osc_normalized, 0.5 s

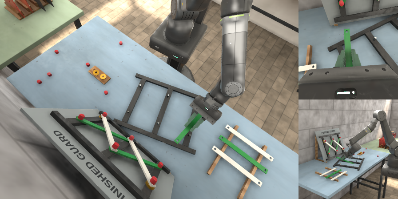R 548 294 928, 69 -15 -71, -23 -97 -2, 18. Camera 794 208 1564, -37 -17 -91, -52 85 5

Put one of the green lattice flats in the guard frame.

[-0.075, -0.331, -0.121, -0.003, 0.074, -0.498, 1.00]
